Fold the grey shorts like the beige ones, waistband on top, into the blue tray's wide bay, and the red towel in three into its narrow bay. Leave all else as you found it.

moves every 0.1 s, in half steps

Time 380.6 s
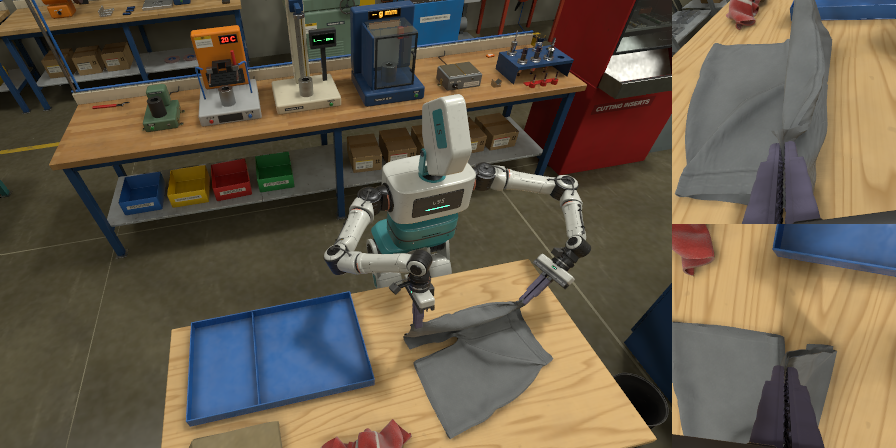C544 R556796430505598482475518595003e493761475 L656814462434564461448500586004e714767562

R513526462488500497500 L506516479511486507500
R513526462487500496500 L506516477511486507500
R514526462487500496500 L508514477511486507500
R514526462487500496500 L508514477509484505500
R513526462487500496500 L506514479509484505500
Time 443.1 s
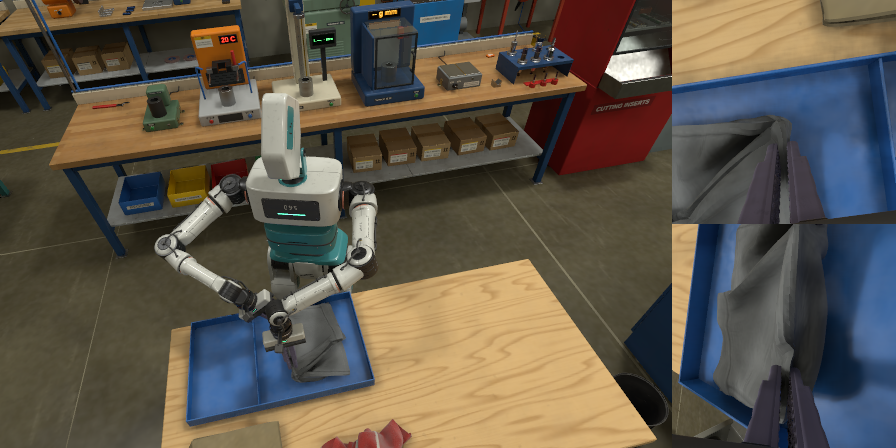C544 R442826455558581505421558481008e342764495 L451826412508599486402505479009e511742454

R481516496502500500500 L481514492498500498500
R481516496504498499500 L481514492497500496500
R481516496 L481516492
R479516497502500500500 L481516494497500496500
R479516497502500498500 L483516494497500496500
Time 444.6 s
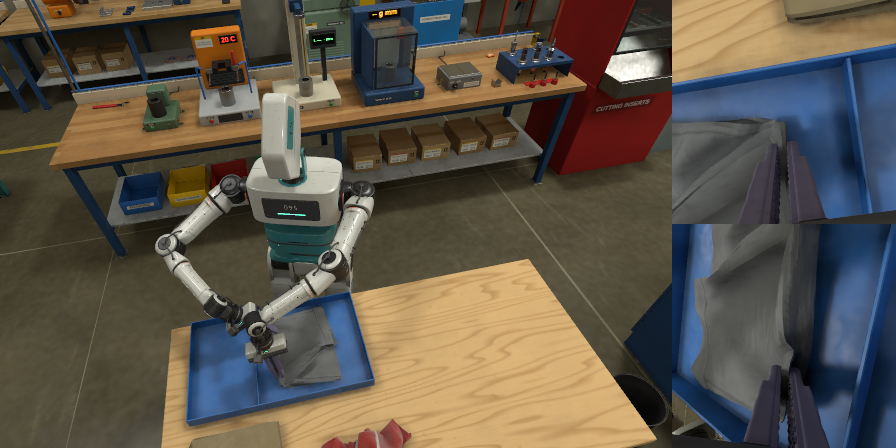C544 R431836451561578509423562483008e340769500 L440836409517597483403513478009e489751459

R500502502501502504500 L498500498498500500500
R500502500503502508512e503486490 L498500498496500503500
R498500498503502510500 L498500498
R497498496501504508504 L498500498498500502506
R498500500501504508500 L494500501497500504500
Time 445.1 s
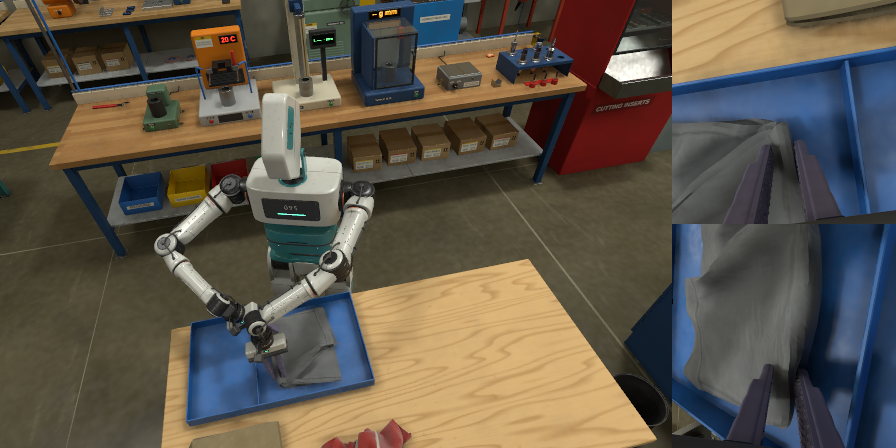C544 R430836452557582509419557486024e340766498 L439836409516597481403512478024e490751459

R496500499501504510500 L492500501497500504500
R492498497502506512500 L490500497497502506500
R488498498500506512500 L485500496497502506500
R483500496499504510500 L481500496497500506500
R481500496499504510500 L480500499495500507500e500494500
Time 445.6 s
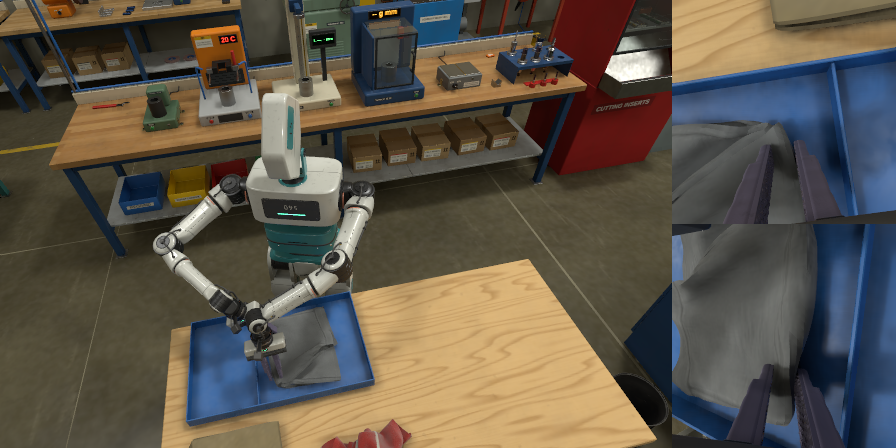C544 R427836451548587507413549490024e341763497 L436836408510597478403505478024e492750458

R481500494502506512500 L481500496495502507500e504494499
R483500496502506512500 L485500496497502506500e504496499
R486498498499506510500 L488498500497500506500
R488492498499504506500 L492492503497500506500
R490480497501504504500 L495478505495502509500
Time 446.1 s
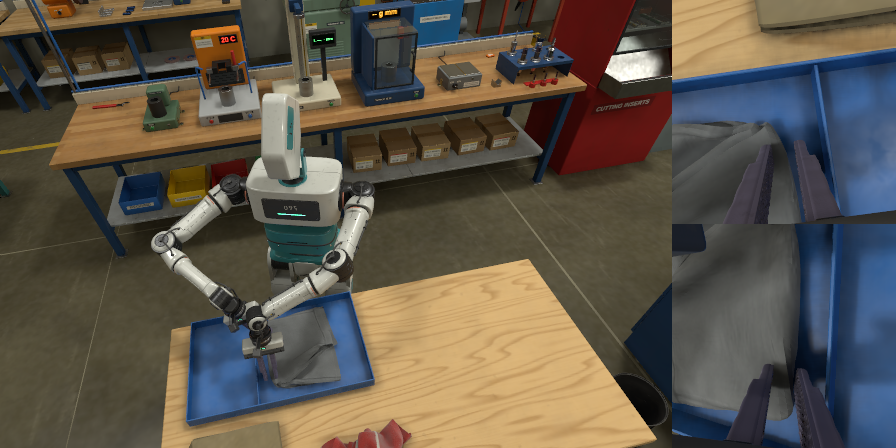C544 R423835450541591504409541494024e340761496 L432835408504597474402499479024e493749458

R492468497500506502500 L495466507495502509500
R492458499500508500500 L497460510495500509500
R488454504500512498500 L500456514495500511500
R487446506500512498500 L504452518493502511500
R483440510500512498500 L509446521493502511500
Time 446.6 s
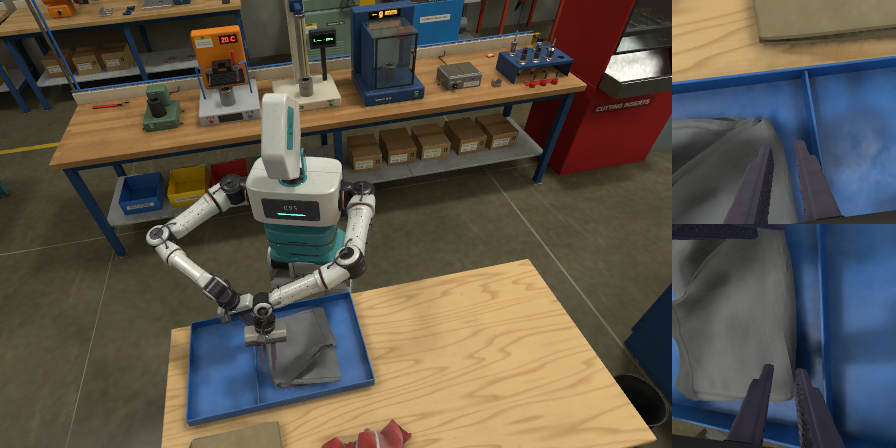C544 R420824450541591501409541502024e336756499 L431824411494595469403488481024e504741455

R482432515498512498500 L512442527493502511500e552458497
R482432517498512498500 L512444527495502511500e546458500
R489456510 L508464517497502506500
R496488503502502500500
hold
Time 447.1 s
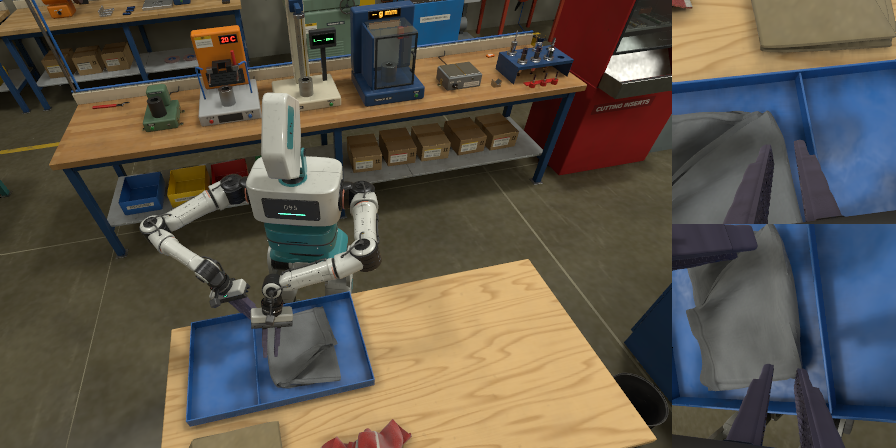C544 R417811453542591496410542509024e331750504 L434813416487592464404480483024e514734455

hold
hold
hold
R500500500 L533480493497512492503
L567462487494524487504
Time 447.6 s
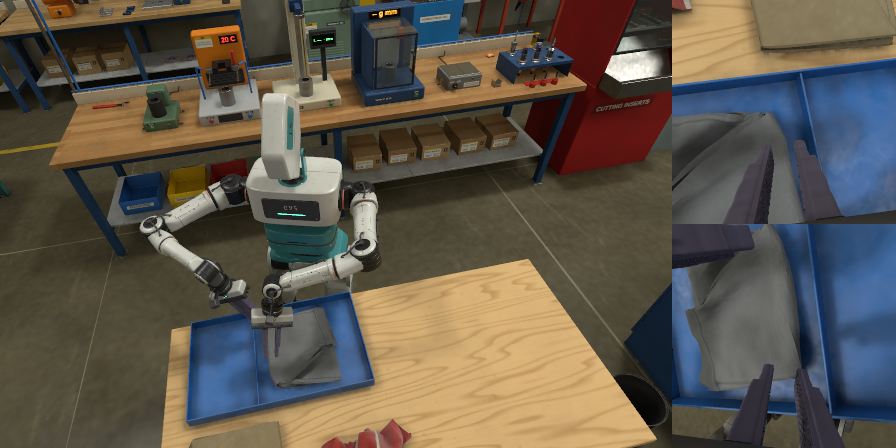C544 R416811453542591497410542510024e331750504 L436812416488593464402482487024e516733455

L580456483494528485500
L578460481494528485505
L576464480494528485500e563474516
L578470479494528485500e563474520
L578474479494528485500
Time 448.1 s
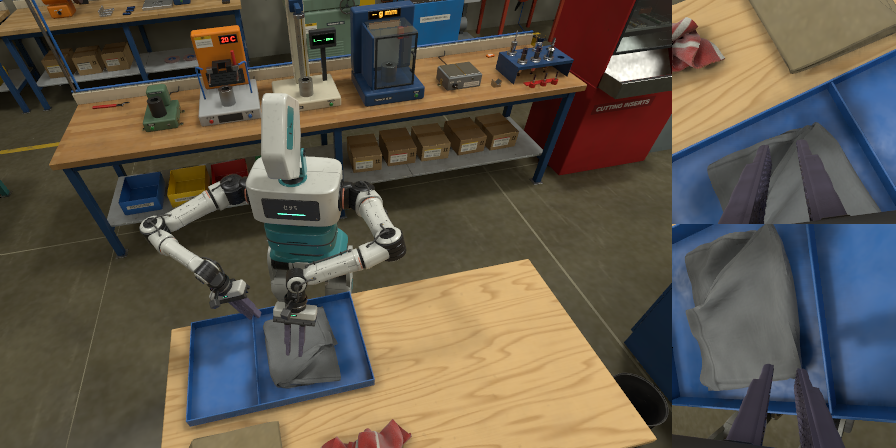C544 R417811453542591497410542510024e331750504 L458801410490592461401496514029e535725459

L578480477494528483504
L575488476494528483500
L575496476496528484500
L575500474498526482500e543498520
L575502472500526482500e535496520
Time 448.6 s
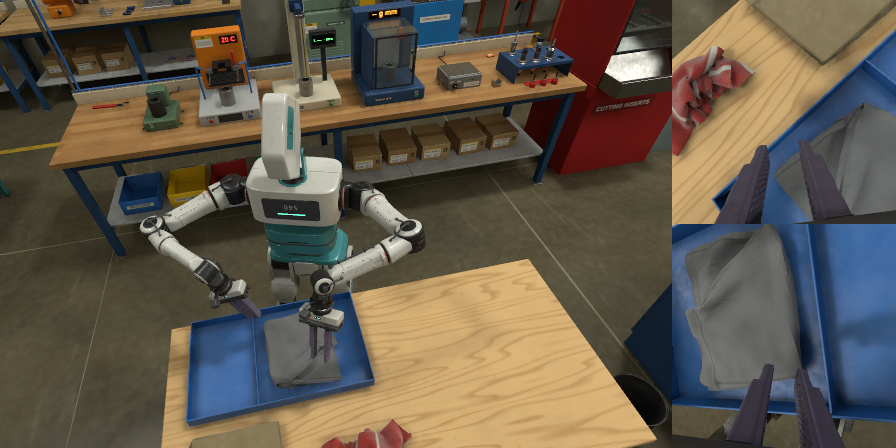C544 R417811453542591497410542510024e331750504 L477798405493591459408510538033e549725465

L573502472500528482500e535500520
L575502472500528482503e533504518
L575504470500528482500e528504516
L575506470500528482500
L574510468498528482500
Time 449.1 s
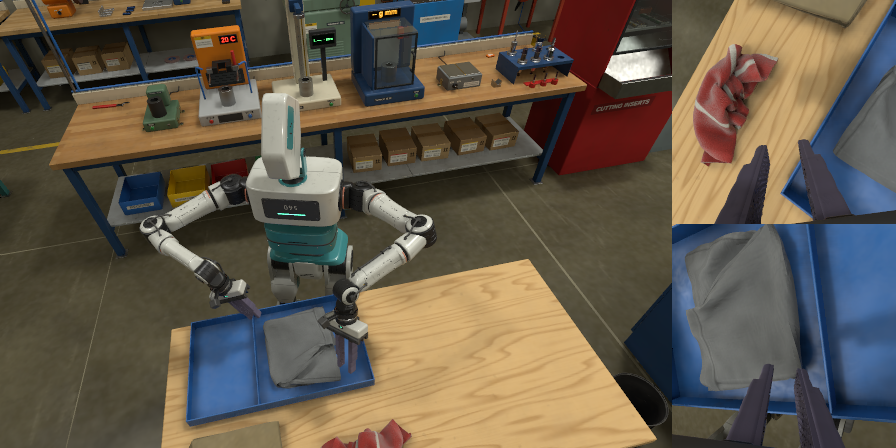C544 R417811453542591497410542510024e331750504 L497799397498592460424524560033e558726470

L574512468498528482504
L574514466499526480500
L572516464499526480500
L572520464500528482500e511508507
L574522464500528482500e509510505
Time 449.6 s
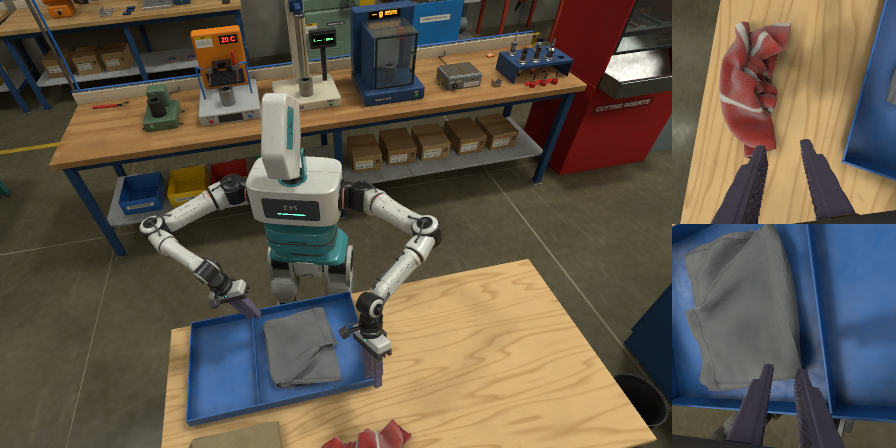C544 R417811453542591497410542510024e331750504 L520804387503591459450537578037e563729473

L574526462498528482503e509514505
L571530460498528482500e504518499
L571534460500528482500e499522496
L566536463500526482500e495522493
L541524476498516488500e495510495
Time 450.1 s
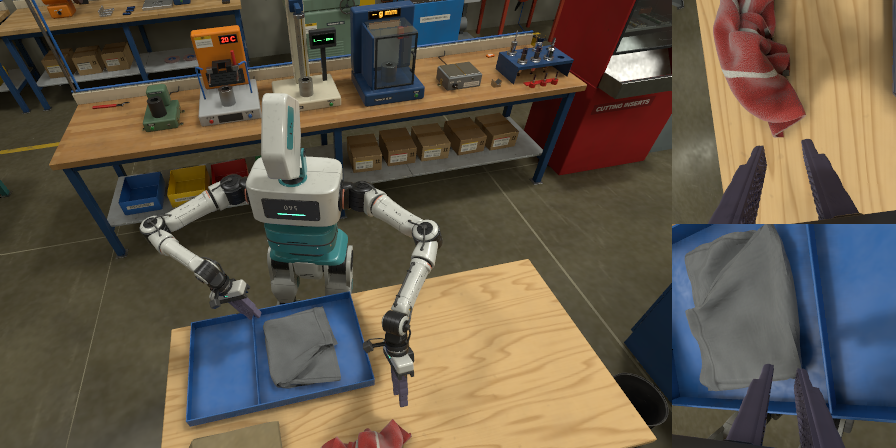C544 R417811453542591497410542510024e331750504 L539812376507590458478543588040e563734472

Le497502496
L500498498
hold
L500502498
L503512490
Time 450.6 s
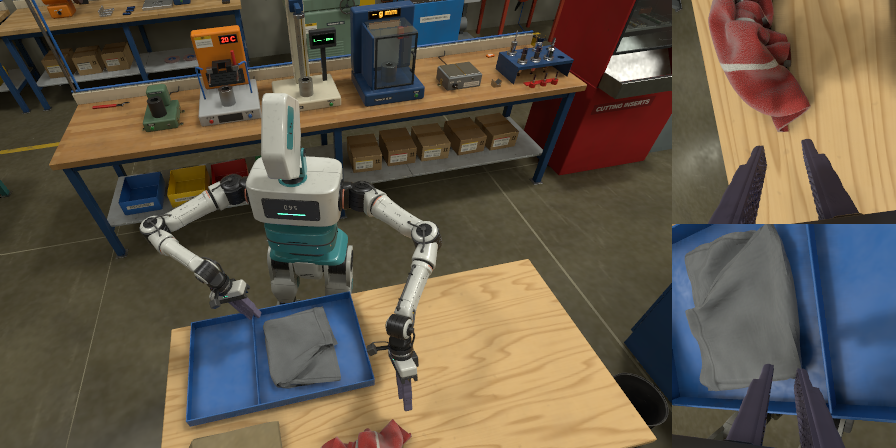C544 R417811453542591497410542510024e331750504 L541813375508590457481544588040e563735472

L505524479
L505532475
L505534475
L505534477
L505532479
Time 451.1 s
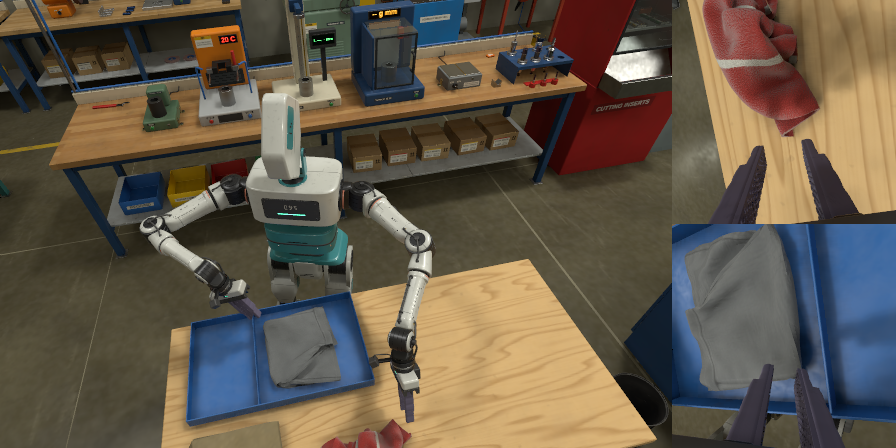C544 R417811453542591497410542510024e331750504 L542821369508590457481543588040e557740467

L505532479498502500500
L506534481
L506536483
L504536483
L502536486
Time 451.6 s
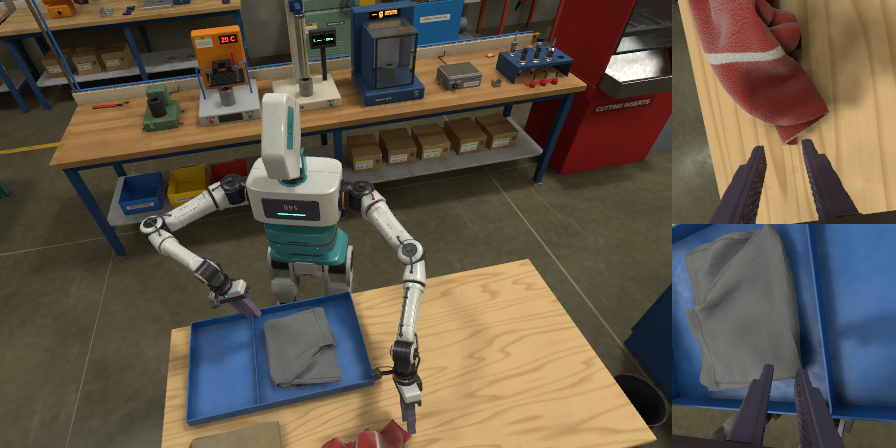C544 R417811453542591497410542510024e331750504 L544831364507590457482544588040e551748464

L500534488
L501522492
hold
hold
hold
L500502500
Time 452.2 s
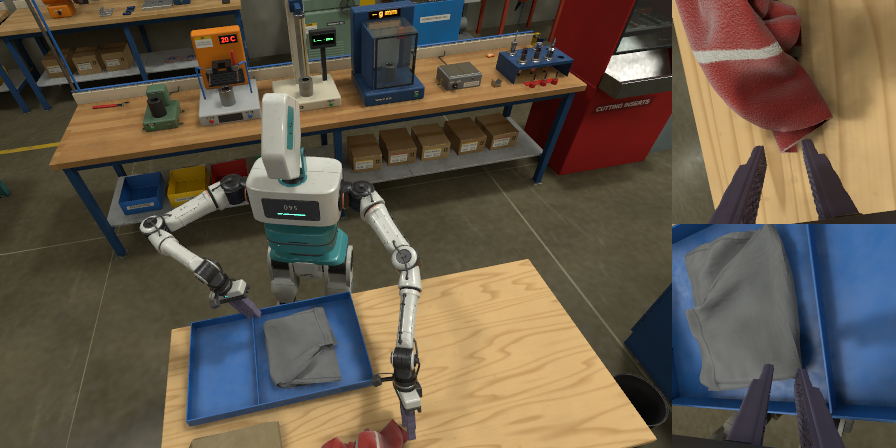C544 R417811453542591497410542510024e331750504 L544836362508590457482544588040e547752462

L500504500
L500506500
L500508500
L500508500
L500508498
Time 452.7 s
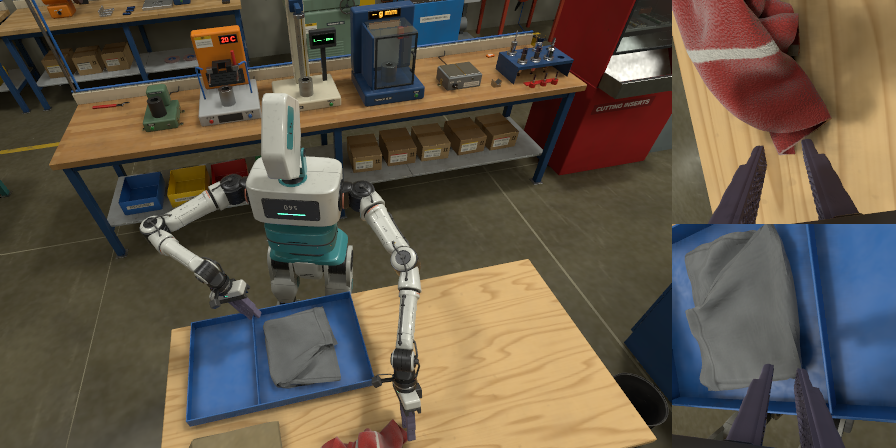C544 R417811453542591497410542510024e331750504 L544837362508590457482544588040e547753462

L502506498
L502508500
L500508500
L500508500
L500506500
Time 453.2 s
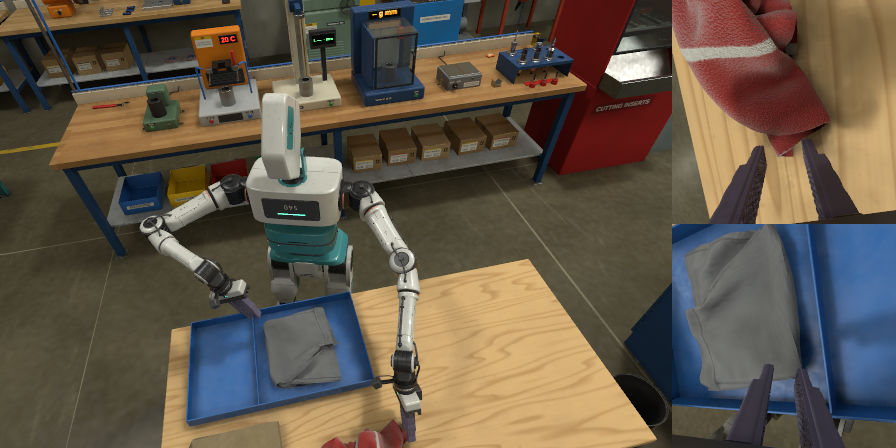C544 R417811453542591497410542510024e331750504 L544839362508590457482544588040e546754462

hold
hold
hold
L500502498500500502497
L500502498500500502496
hold
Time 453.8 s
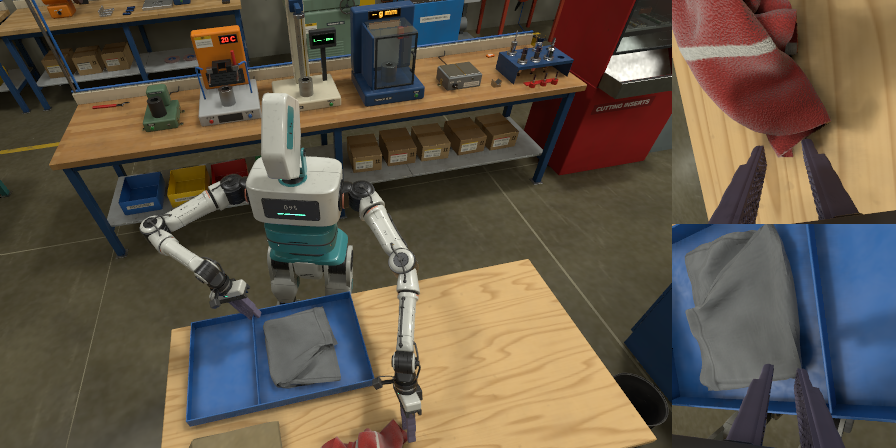C544 R417811453542591497410542510024e331750504 L544840362507590457481544588037e545755462

L499502496500500500497
hold
L502502498
L502500498
L502500498500500500497
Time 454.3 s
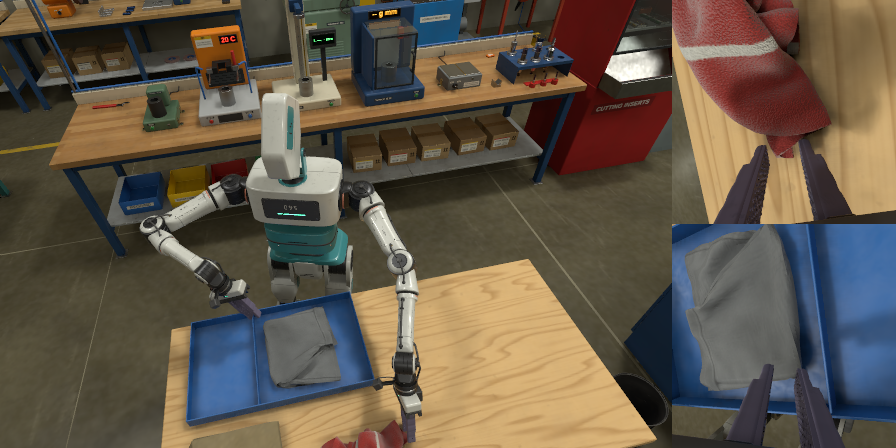C544 R417811453542591497410542510024e331750504 L544840361507590457481544588034e544755461

L500502498
L500502498
hold
L502502498
hold
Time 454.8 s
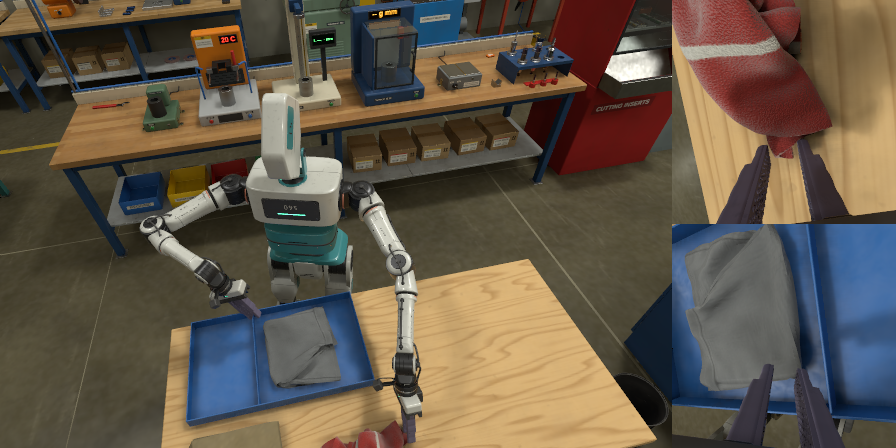C544 R417811453542591497410542510024e331750504 L544840361507590457481544588031e543756461

L500502498500500500497
hold
L500502498500500500495
L502502498
L501502496
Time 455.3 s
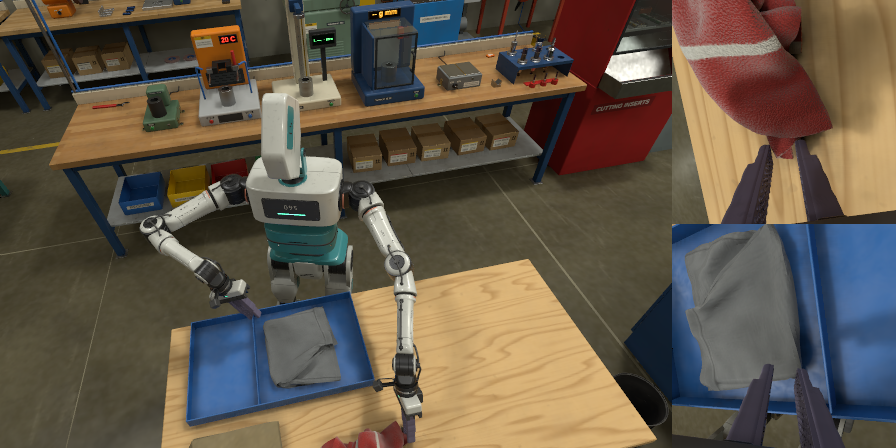C544 R417811453542591497410542510024e331750504 L544840360507590457481543588026e542757461

hold
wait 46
L500502500500500500494
hold
hold
hold
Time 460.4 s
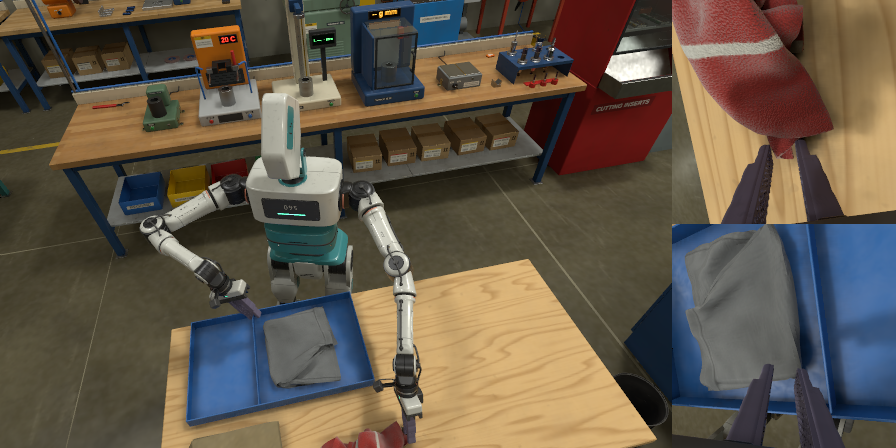C544 R417811453542591497410542510024e331750504 L545840360507590457481543588020e541757461

hold
L500502500
L500502500500500500497
hold
hold
hold
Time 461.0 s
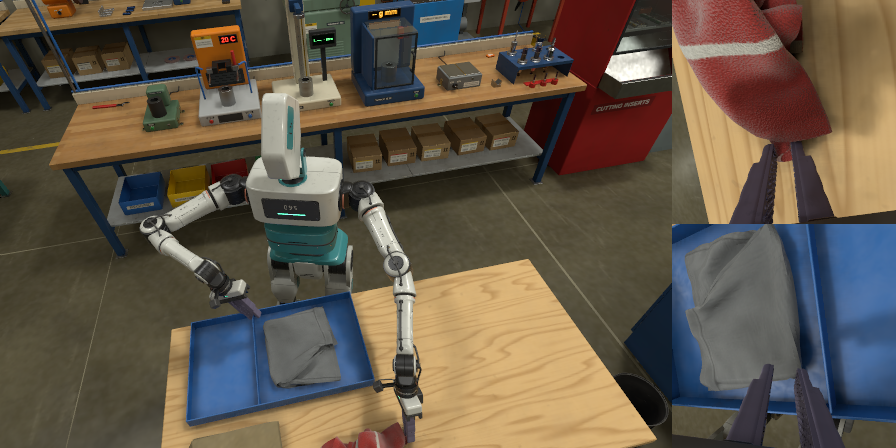C544 R417811453542591497410542510024e331750504 L545841360507590457481544588017e541757461

L500502498500500500497
hold
hold
hold
L502502500500500500496
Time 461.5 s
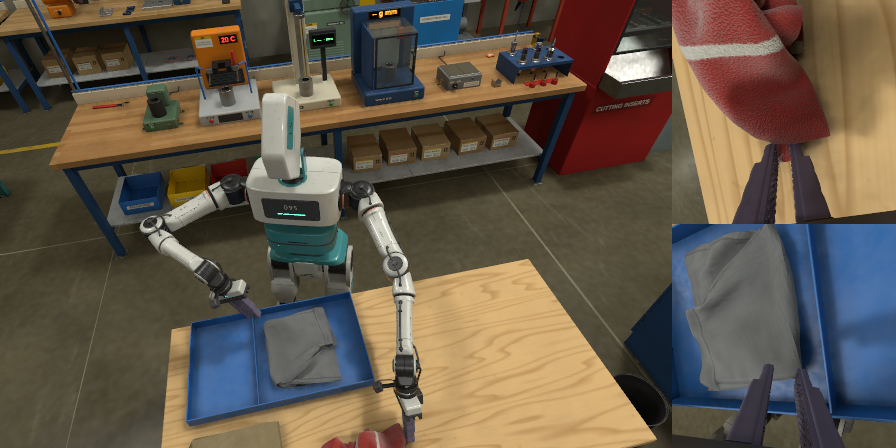C544 R417811453542591497410542510024e331750504 L544841360507590457481544588010e540757460

hold
hold
L500502500
L500504500500500500495
L500504500500500500495
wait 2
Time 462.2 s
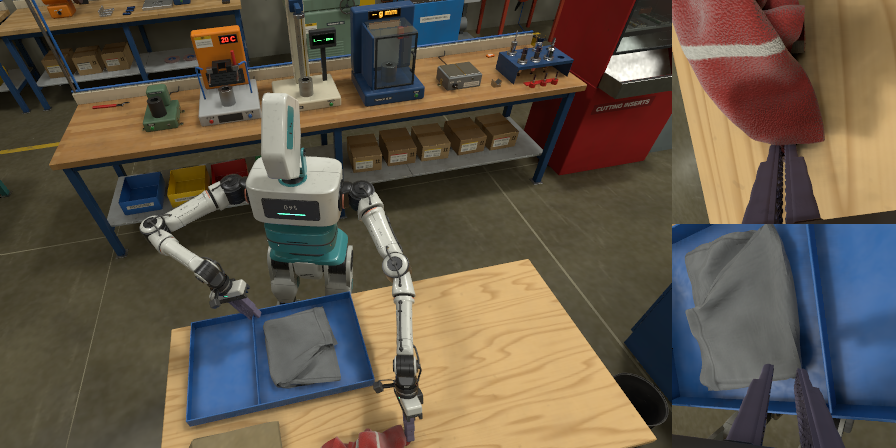C544 R417811453542591497410542510024e331750504 L545841359507590456481544588004e540758460

hold
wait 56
L507494507500498498500
L516480512498498498500
L520470515498498500500e548462514
L518468516498498500500
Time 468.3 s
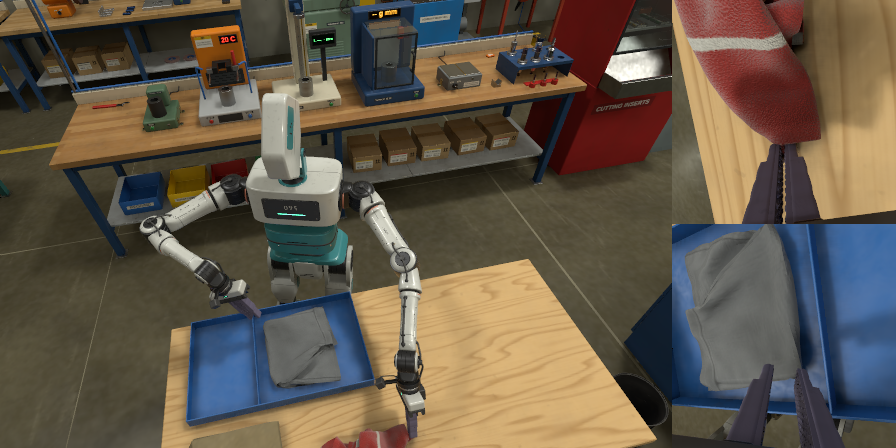C544 R417811453542591497410542510024e331750504 L547837362508589455480545587004e548753462

L516468516498498498500
L519466518498498498500
L521464519498496500500
L521462519498496500500
L519460520496498501500
